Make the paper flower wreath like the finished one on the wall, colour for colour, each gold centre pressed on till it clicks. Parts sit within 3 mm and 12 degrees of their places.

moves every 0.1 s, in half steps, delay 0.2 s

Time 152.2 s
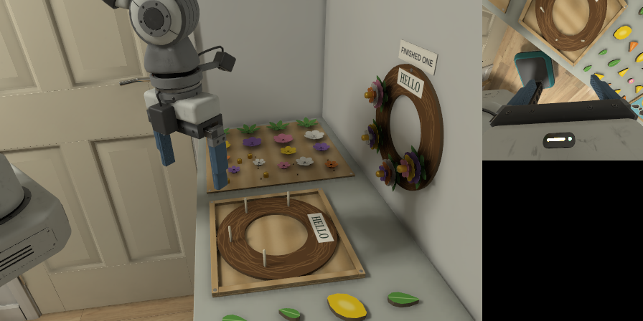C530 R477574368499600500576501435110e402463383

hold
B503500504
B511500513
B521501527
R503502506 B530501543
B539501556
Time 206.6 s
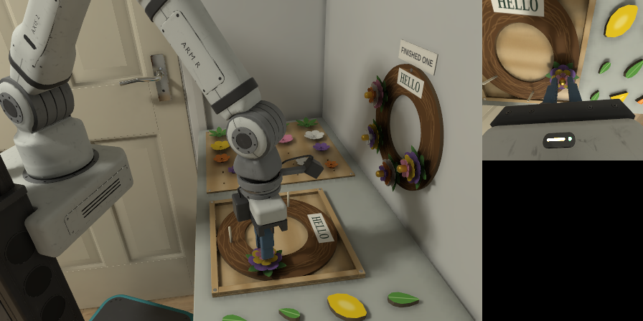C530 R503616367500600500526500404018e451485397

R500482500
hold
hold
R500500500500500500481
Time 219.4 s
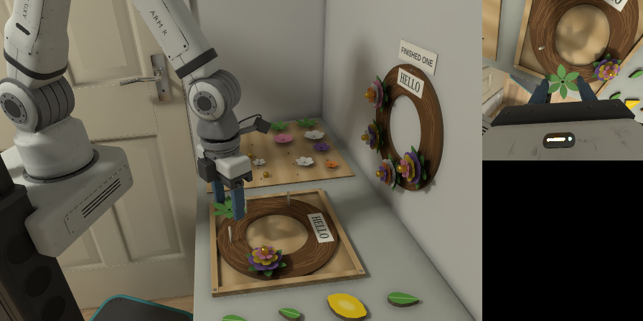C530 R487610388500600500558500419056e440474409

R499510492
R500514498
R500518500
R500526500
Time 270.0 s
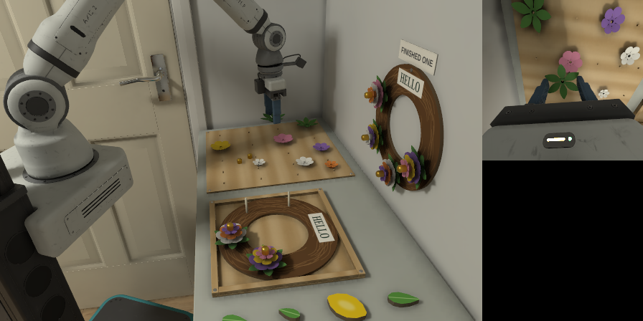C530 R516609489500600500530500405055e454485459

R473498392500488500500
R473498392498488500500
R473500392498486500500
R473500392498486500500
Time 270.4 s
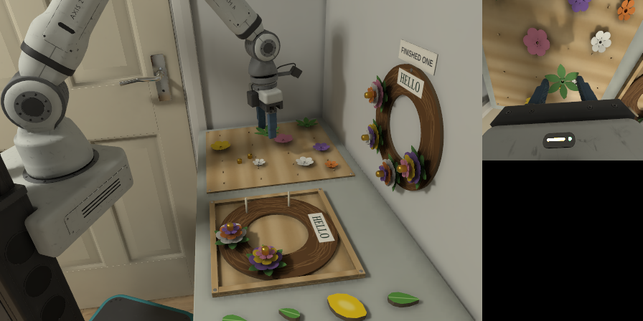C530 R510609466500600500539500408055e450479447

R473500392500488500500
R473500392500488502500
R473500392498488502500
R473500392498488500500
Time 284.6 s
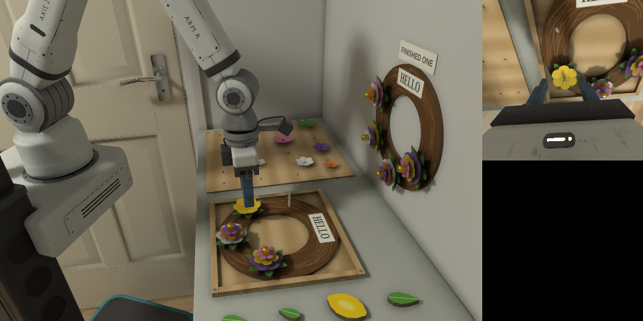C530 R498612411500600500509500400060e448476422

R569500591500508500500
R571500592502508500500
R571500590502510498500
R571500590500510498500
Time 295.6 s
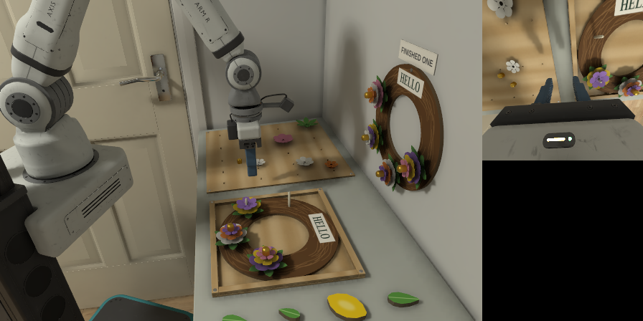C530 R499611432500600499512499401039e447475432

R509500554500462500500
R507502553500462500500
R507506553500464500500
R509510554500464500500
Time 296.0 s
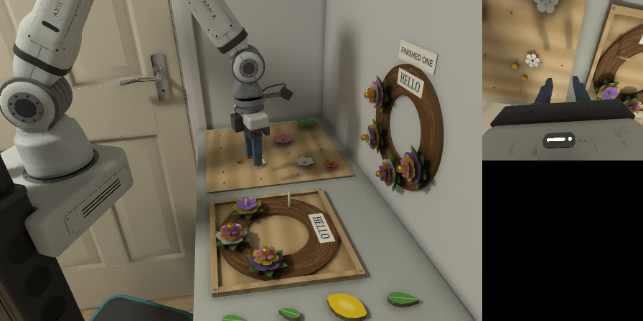C530 R502611443500600500539500408039e448476438

R510516552500464500500
R506524545500464500500
R507528539502466500500
R505524527502474500500
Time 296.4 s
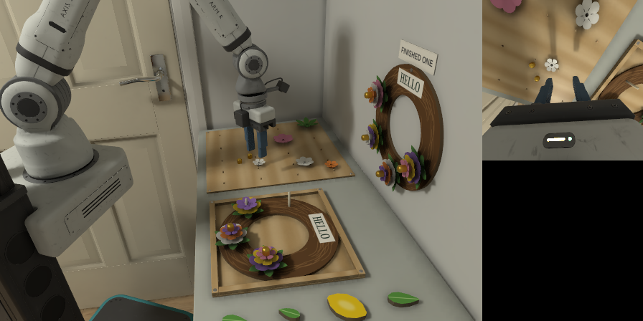C530 R503614454500600499562499422039e451479444

R502518514500482500500
R501512508500490500500
R501508504500494500500
R500504502
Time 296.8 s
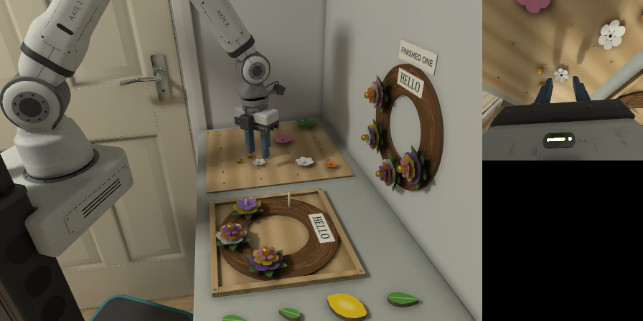C530 R504619459500600500575500434039e454482447

hold
hold
hold
hold
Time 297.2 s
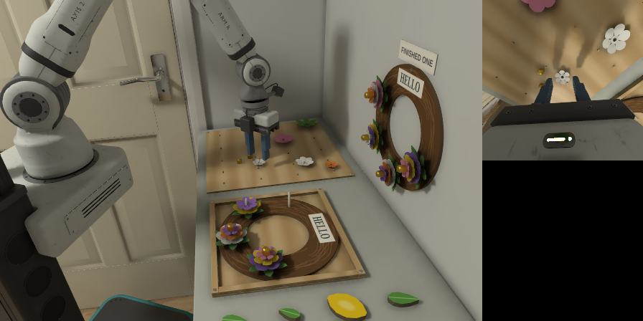C530 R504619459500600500576500435039e455483447

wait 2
R500512500
R500524500500498500500
R500524500
R500516500500500500497
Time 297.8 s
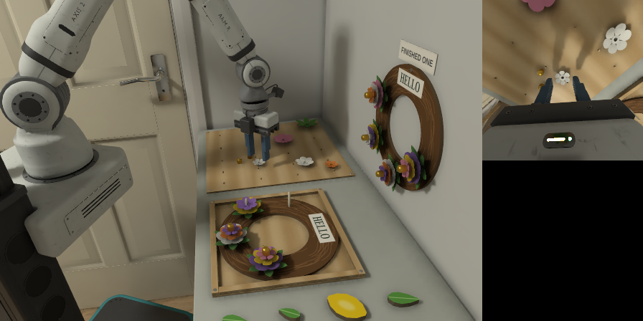C530 R504622459500600500576500435039e456484448

R500510500500500500496
R500508500
R500504500500500500497
hold
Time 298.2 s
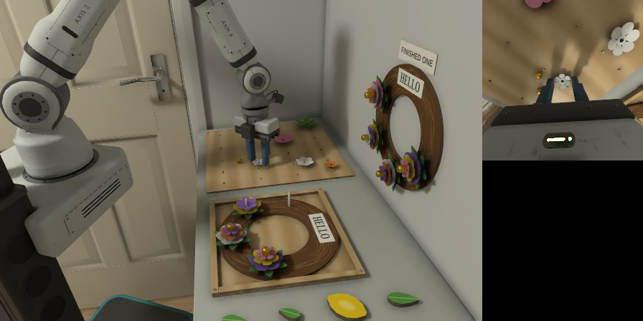C530 R504625459500600500577500436035e458486448

R500500500500500500497
R500500500
hold
hold
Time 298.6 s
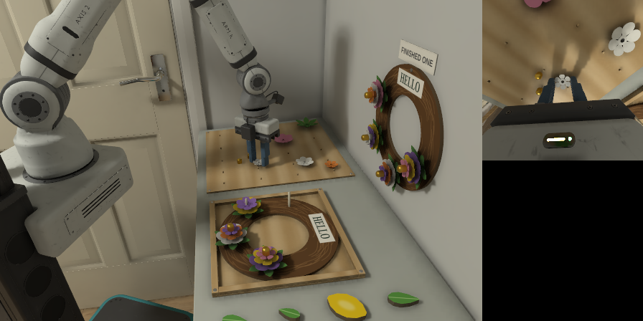C530 R504625459500600500577500436030e458486448

hold
R500500500500500500497
R500500500500500500496
R500500500500500500509
R500500500500500500509
R500496500500500500509
R500484500
R498468498
R499448492
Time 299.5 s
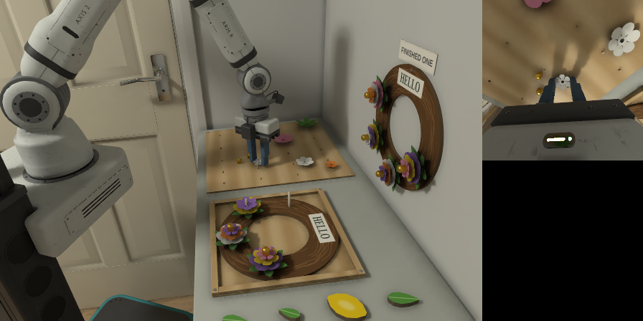C530 R504623459500600500577500436029e457485448

R497440477500508500500
R494442455500522500500
R492458433500534500500
R492478418500538500500
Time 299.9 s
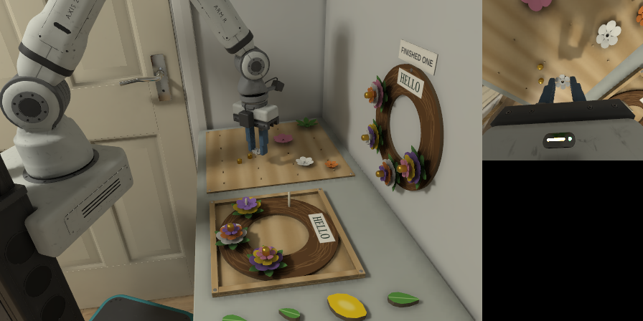C530 R504612455500600500572500430029e450478443

R491492414500538500500
R489498412500538500500
R489500412500538500500
R489500412498538500500
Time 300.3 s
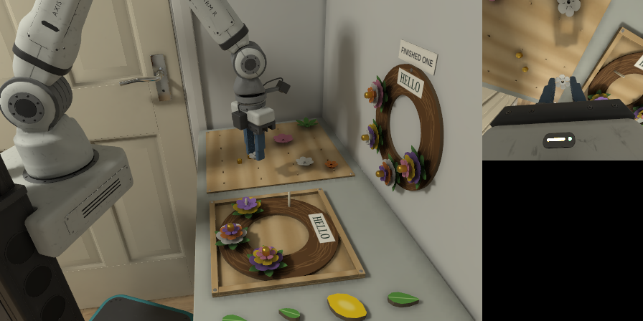C530 R501609437500600500550500413029e447475434

R491500412498538500500
R491500414500538500500
R491500424500534500500
R493500447498524500500
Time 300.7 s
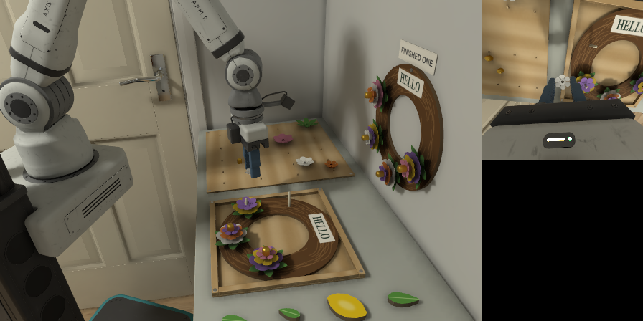C530 R499609418500600500523500403029e446474424

R496500467498514502500
R499500480500508502500
R500500488500504500500
hold
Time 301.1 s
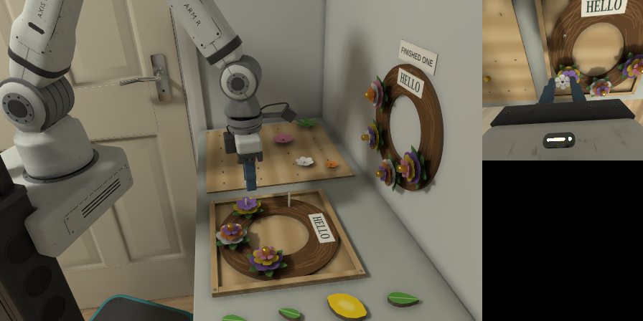C530 R498609410500600500510500401029e445475420

hold
R500500500
hold
hold
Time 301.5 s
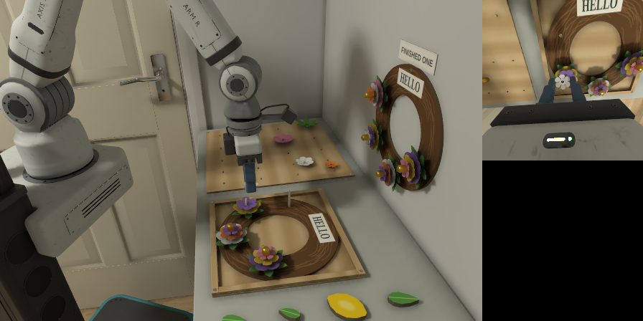C530 R498609409500600500510500400029e445475420

hold
hold
R491506493
R484510484
R484512486
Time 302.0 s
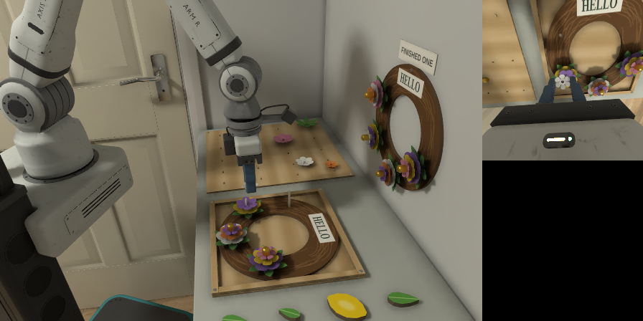C530 R497610409500600500510500400029e445475420

R491512493500502500500
R498514498
R500514500
R500518500
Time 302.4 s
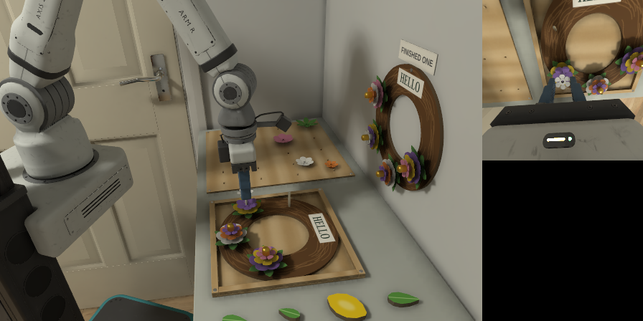C530 R495613407500600500509500400029e446475418

R500522500
R500520500
R500512500
R500506500
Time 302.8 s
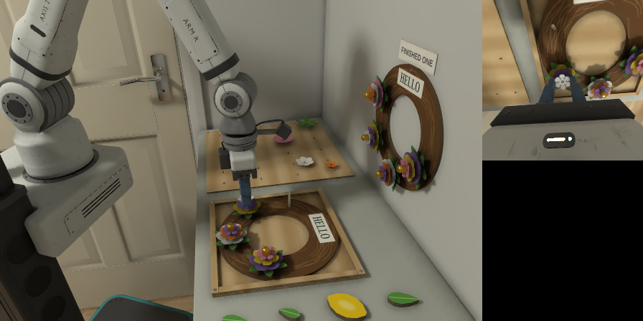C530 R495617406500600500509500400029e449478417

hold
hold
hold
R500500500500500500510
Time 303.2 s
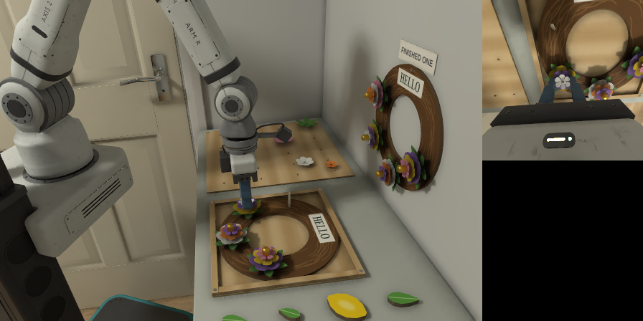C530 R495617406500600500509500400029e450478417

R500500500500500500508
hold
hold
hold
hold
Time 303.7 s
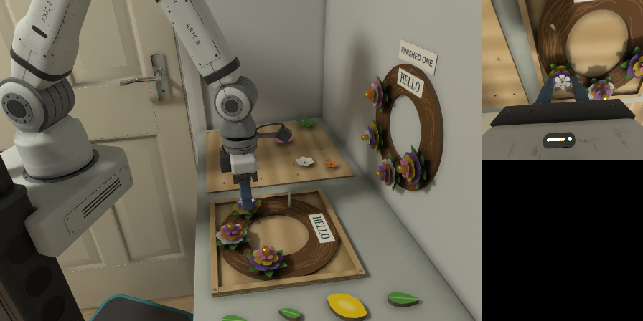C530 R495617406500600500509500400037e450478417

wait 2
R500478504
R499462512500500500484
R494464546
R494480582
R493492602
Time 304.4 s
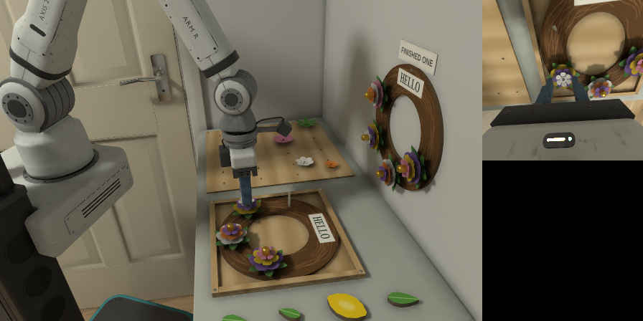C530 R495612408500600500509500400032e445475420

R493498606
R491500604
R491500604
R493502604
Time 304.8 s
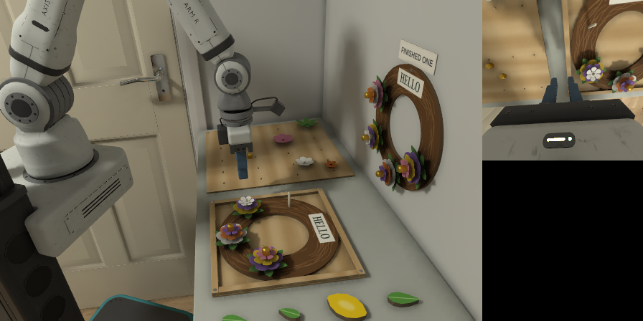C530 R494611430500600499509499400021e444473432

R493506602
R494516598
R493526590
R494532566
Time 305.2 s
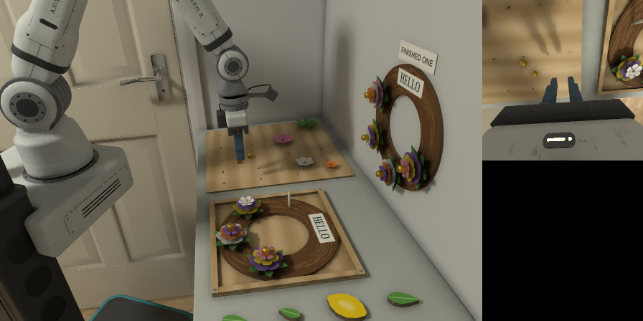C530 R492612451500600499509499400021e444474443

R497530538
R500522516
R501514508
R500508504
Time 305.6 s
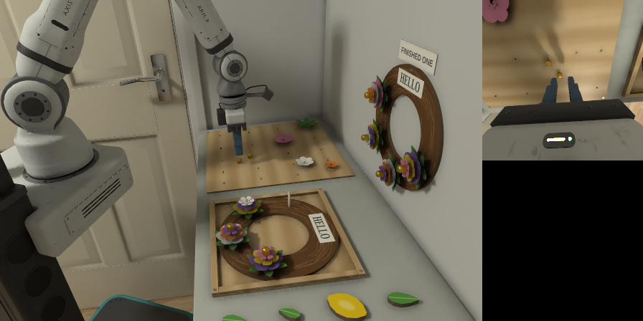C530 R491618463500600499509499400021e448478450

hold
hold
hold
hold
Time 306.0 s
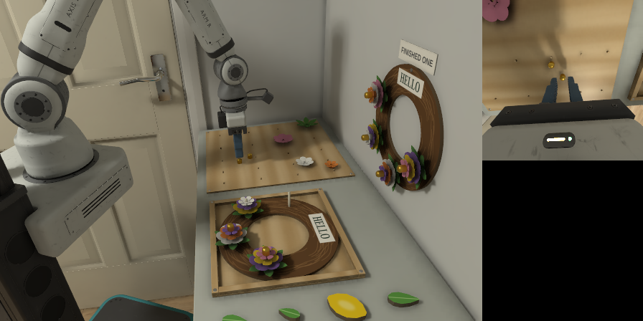C530 R491619464500600499509499400021e449479450

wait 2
R500512500
R498524500
R500528500
R500522498
R500512498
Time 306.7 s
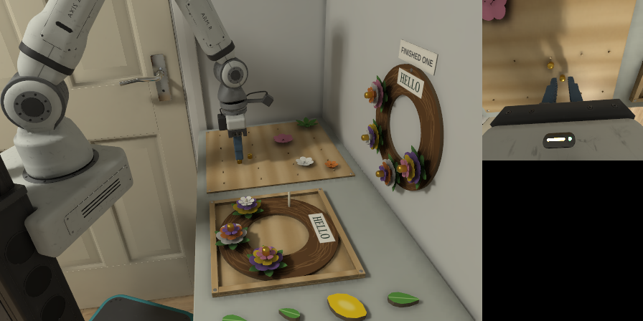C530 R491623464500600499509499400021e452481451

hold
hold
R500498500500500500479
hold
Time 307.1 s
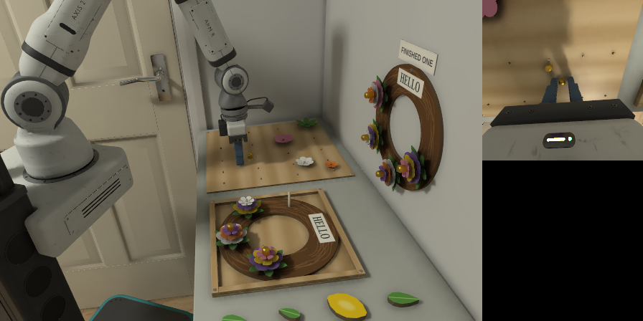C530 R491625464500600499509499400021e453482452

hold
hold
hold
hold
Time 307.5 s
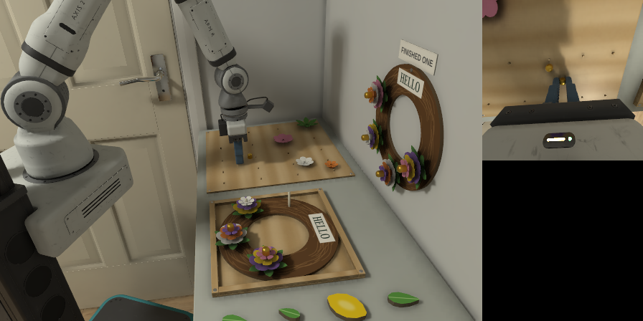C530 R491625464500600499509499400012e453482452

R500486500
R500468498
R500444488
R502430472
R506440438
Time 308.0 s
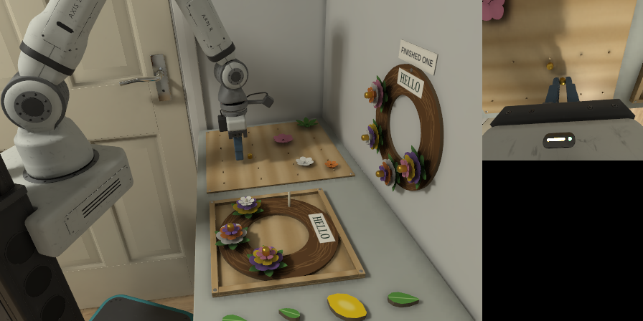C530 R491618463500600500509500400012e448478449

R510460406
R512482389
R512494387
R512500387
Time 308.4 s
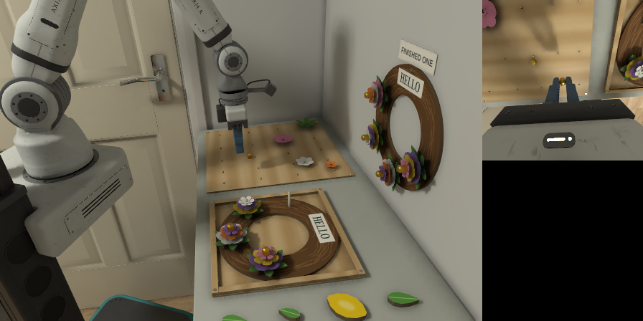C530 R493609446500600500509500400012e442472438

R512502385
R512502385
R511502393
R508500416
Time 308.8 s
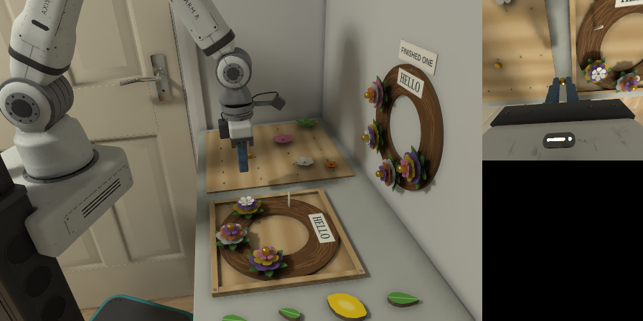C530 R495609421500600501509501400012e444473426

R505500444
R504500468
R504500480
hold
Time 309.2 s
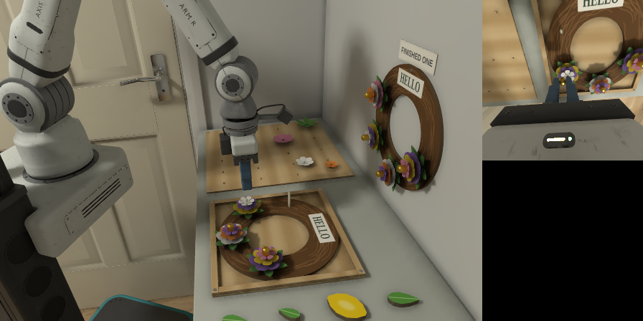C530 R496609408500600500509500400012e444474419

hold
hold
hold
hold
